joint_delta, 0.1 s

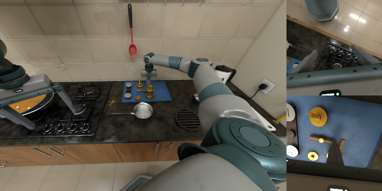R joints 83 53 -88 75 -93 85 52, 679 -465 64, 0 1 -100, -50 -87 0, 0. L joints 106 35 -85 116 -72 96 -98, 505 131 281, 0 0 -100, 0 100 0, 128. Torso joints 734. Head -33 43. Camera 126 -47 604, 61 -40 -69, -55 -84 0

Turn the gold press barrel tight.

R514510504505500516494501 L499501500499500500499500
